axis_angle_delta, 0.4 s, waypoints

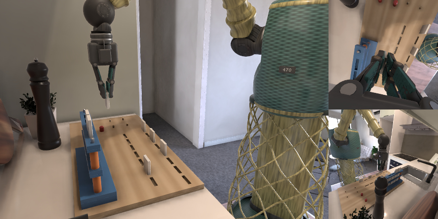R 804 -390 224, -1 0 -100, -88 48 1, 7. Base. Camera 1230 186 381, -74 -60 -30, -63 78 0

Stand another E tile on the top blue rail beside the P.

position: 8.7 4.2 1.8; rotation: 0.05 -1.00 -0.05 1.2; gripper: 0.0
base: 0.0 0.0 0.0
